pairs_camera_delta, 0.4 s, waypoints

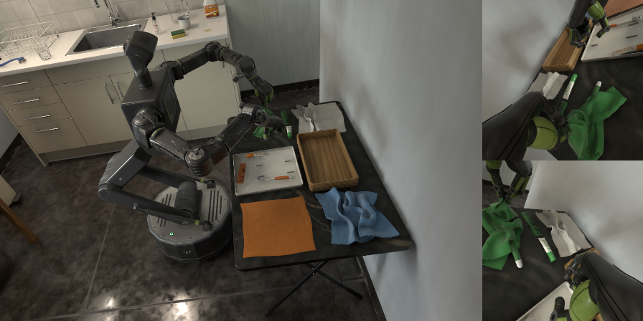R 148 -109 1514, 13 71 70, 82 -48 33, 20, tips 17 22 106, 17 71 108, 7 43 74, -10 40 66, -21 39 59. L 116 -280 1697, 14 73 67, -78 -33 53, 0, tips 15 -43 124, 17 -57 127, 4 -42 123, -12 -47 122, -28 -49 109. Base. Camera 1029, -15 -73 -66

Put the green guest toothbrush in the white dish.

R: position x=-11 y=-17 z=+41 rotation rx=+8.9 ry=+8.0 rz=+10.4 grip=-4 thumb thumb_x=+0 thumb_y=+1 thumb_z=+0 index index_x=+0 index_y=-5 index_z=-1 middle middle_x=+0 middle_y=+0 middle_z=-1 ring ring_x=+0 ring_y=+0 ring_z=+0 little little_x=+0 little_y=+0 little_z=+0 | L: position x=+0 y=+0 z=+0 rotation rx=-0.4 ry=-0.1 rz=-0.2 thumb thumb_x=+2 thumb_y=-15 thumb_z=-6 index index_x=+3 index_y=+20 index_z=-7 middle middle_x=+0 middle_y=+0 middle_z=+0 ring ring_x=+0 ring_y=+0 ring_z=+0 little little_x=+1 little_y=+0 little_z=+0 | base forward=+0 left=+0 turn_left=+0.0
